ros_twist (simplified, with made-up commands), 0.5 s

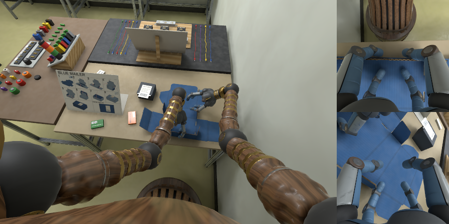R 736 -61 81, 0 74 -67, 100 0 0, 74, tips 0 -47 179, 47 0 179, 0 47 179, -48 0 179. L 512 32 34, -48 -1 -88, -64 70 34, 70, tips 0 46 179, 47 0 179, 2 -44 178, -45 3 178. Base. Camera 98 10 1020, 49 8 -87, 16 -99 0

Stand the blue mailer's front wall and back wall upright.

right_twist: {linear: {x: -0.081, y: -0.008, z: 0.068}, angular: {x: 0.14, y: -0.07, z: 0.05}}
right_gripper: {position: 0.074}
right_thumb: {thumb_x: 0.000, thumb_y: 0.000, thumb_z: 0.000}
right_index: {index_x: 0.000, index_y: 0.000, index_z: 0.000}
right_middle: {middle_x: 0.000, middle_y: 0.000, middle_z: 0.000}
right_ring: {ring_x: 0.000, ring_y: 0.000, ring_z: 0.000}
left_twist: {linear: {x: 0.000, y: 0.000, z: 0.000}, angular: {x: 0.00, y: 0.00, z: 0.00}}
left_gripper: {position: 0.103}
left_thumb: {thumb_x: 0.000, thumb_y: 0.002, thumb_z: 0.001}
left_index: {index_x: 0.000, index_y: 0.000, index_z: 0.000}
left_middle: {middle_x: -0.003, middle_y: -0.006, middle_z: -0.002}
left_ring: {ring_x: -0.005, ring_y: -0.005, ring_z: -0.002}
cmd_vel: {linear: {x: 0.000, y: 0.000}, angular: {z: 0.000}}
